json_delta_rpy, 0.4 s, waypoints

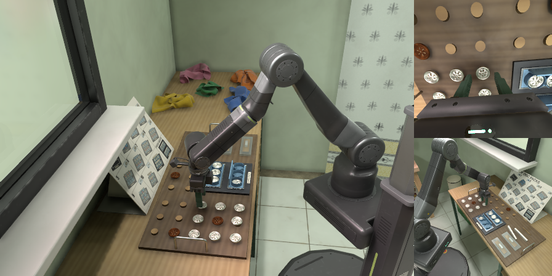R 262 506 55, 0 0 -100, 82 -57 0, 52. Base. Camera -664 884 938, 77 -35 -53, -44 -90 -5

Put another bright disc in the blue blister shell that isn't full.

{"arm": {"position": {"x": -0.5, "y": 0.0, "z": -23.3}, "rotation": {"roll": 0.1, "pitch": 0.0, "yaw": 0.0}}, "base": {"forward": 0.1, "left": 0.1, "turn_left": 0.0}}
